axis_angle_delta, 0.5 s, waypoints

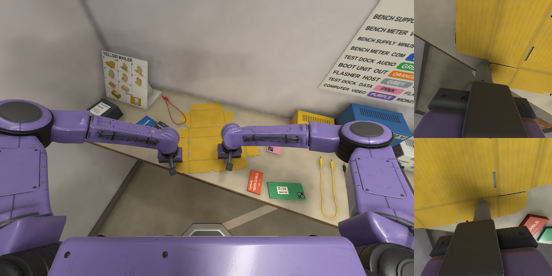R 442 -92 15, 0 0 -100, 6 -100 0, 0. L 424 158 13, 0 9 -100, 6 -99 -9, 0. Base. Head 0 56. Camera 118 1 685, 56 0 -83, 0 -100 0

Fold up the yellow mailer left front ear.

right position: 0.0 0.0 -0.7; rotation: 0.11 0.98 0.15 0.3; gripper: 0.0
left position: 0.2 -1.4 2.2; rotation: 0.17 -0.44 0.88 0.4
base: 0.0 0.0 0.0
head: -0.1 0.0
